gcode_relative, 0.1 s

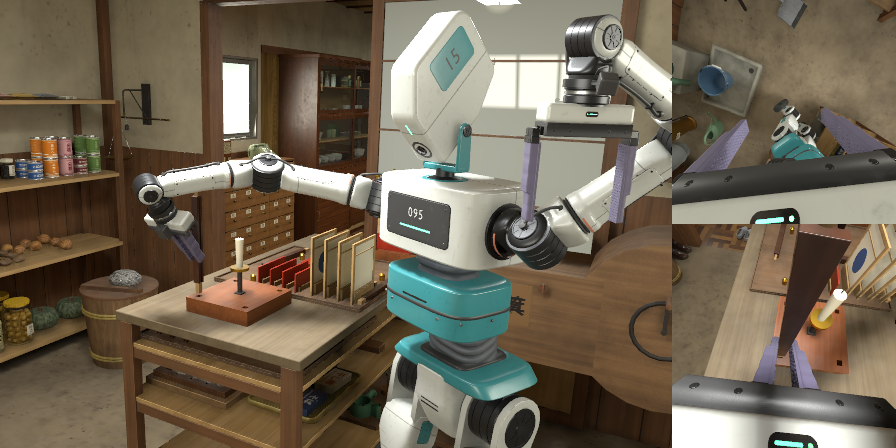R 449 -543 160, -54 -29 -79, -47 88 0, 19. L 179 400 431, 0 0 -100, 87 -50 0, 128. Base. Camera 970 946 604, -53 -82 -22, -84 54 3

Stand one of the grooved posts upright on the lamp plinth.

T1 G91 G1 X-0.3 Y0.1 Z-0.5 A0.0 B0.0 C0.0 S0.0
